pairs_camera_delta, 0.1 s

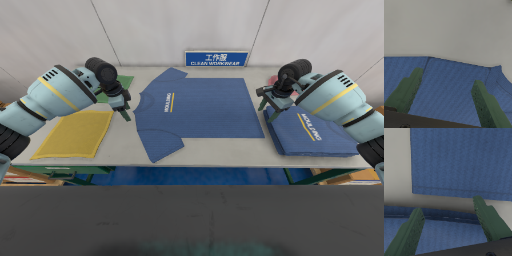R 341 -65 604, 1 58 82, -30 -78 55, 65. L -299 -71 605, 1 57 82, -31 -78 54, 65. Base. Head 0 55. Camera 1359, 0 -57 -82

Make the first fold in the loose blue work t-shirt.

R: position x=-3 y=-4 z=+23 rotation rx=+0.3 ry=+4.3 rz=+6.1 grip=-2 | L: position x=+8 y=-4 z=+23 rotation rx=+0.2 ry=+4.3 rz=+6.1 grip=-2 | base forward=+0 left=+0 turn_left=+0.0
